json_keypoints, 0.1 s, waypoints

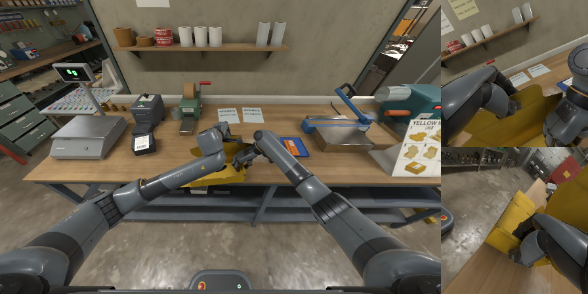R 589 -113 898, 2 2 -100, -7 100 2, 14, tips 16 36 122, 25 66 124, 6 68 123, -14 68 120. L 619 -32 1089, 33 -29 -90, -94 -5 -34, 0, tips 17 -37 123, 24 -51 124, 6 -50 123, -13 -50 120. Base. Head 0 46. Camera 122 1 1536, 70 0 -71, 0 -100 0
{"right": {"points": [587.2, -115.3, 1018.1, 590.4, -130.1, 897.9, 588.1, -96.2, 898.5], "thumb": [16.2, 36.3, 122.0], "index": [25.3, 65.9, 123.8], "middle": [5.6, 67.7, 122.9], "ring": [-14.4, 67.7, 120.3]}, "left": {"points": [578.5, 3.1, 1196.3, 609.2, -32.7, 1085.5, 628.0, -31.8, 1092.2], "thumb": [16.8, -37.5, 122.7], "index": [23.8, -51.0, 124.4], "middle": [5.6, -49.6, 122.5], "ring": [-12.8, -49.6, 119.9]}, "base": [0.0, 0.0, 0.000], "head": [0.001, 0.800]}

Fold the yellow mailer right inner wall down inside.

{"right": {"points": [589.5, -118.0, 996.0, 589.7, -128.0, 876.0, 588.3, -106.8, 876.1], "thumb": [22.4, 70.0, 104.6], "index": [23.3, 43.2, 115.3], "middle": [5.6, 59.2, 120.3], "ring": [-14.5, 63.6, 119.8]}, "left": {"points": [594.0, -2.0, 1197.0, 632.1, -30.0, 1086.3, 650.5, -28.4, 1094.0], "thumb": [22.6, -72.6, 103.7], "index": [21.9, -32.8, 115.7], "middle": [5.6, -32.6, 111.4], "ring": [-12.8, -47.8, 118.9]}, "base": [0.0, 0.0, -0.001]}
